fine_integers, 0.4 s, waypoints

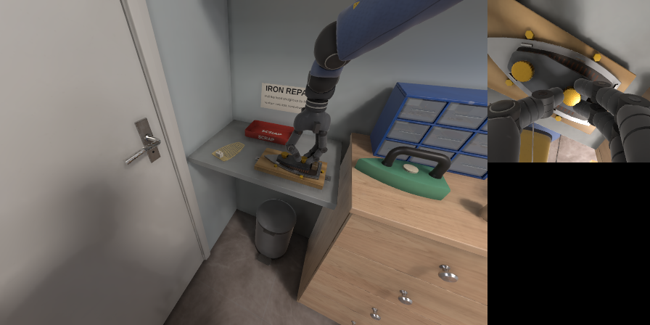R 689 -38 926, 0 -1 -100, 29 -96 1, 11, tips 0 -17 175, 15 16 177, -15 17 177. Base. Camera 138 21 1302, 75 23 -62, 28 -96 0
68880,-3815,92603,31027,4553,-27,1130,0,-1739,17547,1517,1607,17732,-1517,1675,17748,0,0,0

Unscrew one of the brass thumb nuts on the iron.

68717,-3871,92624,27481,15222,-93,0,0,-349,16952,1517,501,17332,-1517,468,17350,-3,-3,3
